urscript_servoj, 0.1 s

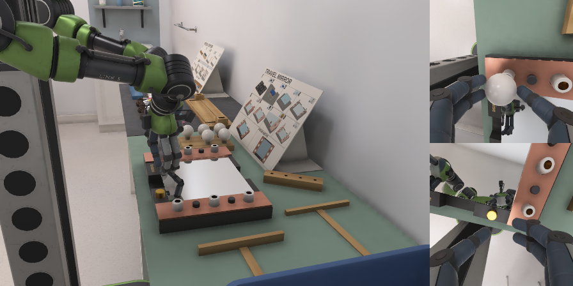R joints -13 -35 112 40 -84 76, 194 -123 132, 0 0 -100, 34 -94 0, 31, tips 0 -24 145, 12 23 146, -12 23 146. L joints -31 -32 107 -13 -52 -149, 224 142 102, -25 2 -97, 96 -9 -25, 42, tips 0 30 145, 12 -29 147, -12 -29 146. Torso joints 837. Base. Camera 90 -908 505, 27 89 -37, 96 -28 3
servoj([-0.2293, -0.6107, 1.9530, 0.6936, -1.4651, 1.3340]) # right
rq_move(193) # right
set_thumb([0.000, -0.024, 0.145]) # right
set_index([0.012, 0.023, 0.146]) # right
set_middle([-0.012, 0.023, 0.146]) # right
servoj([-0.5337, -0.5635, 1.8698, -0.2351, -0.9118, -2.5919]) # left
rq_move(169) # left
set_thumb([0.000, 0.030, 0.145]) # left
set_index([0.012, -0.029, 0.147]) # left
set_middle([-0.012, -0.029, 0.146]) # left
set_torso([0.837])
set_base([0.000, 0.000, 0.0000])

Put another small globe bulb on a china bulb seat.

set_index([0.012, 0.024, 0.146]) # right
servoj([-0.5604, -0.5514, 1.8637, -0.4068, -1.0852, -2.0433]) # left
rq_move(163) # left
set_thumb([0.000, 0.032, 0.145]) # left
set_index([0.012, -0.031, 0.147]) # left
set_middle([-0.012, -0.031, 0.146]) # left
set_base([0.000, 0.000, -0.0001])
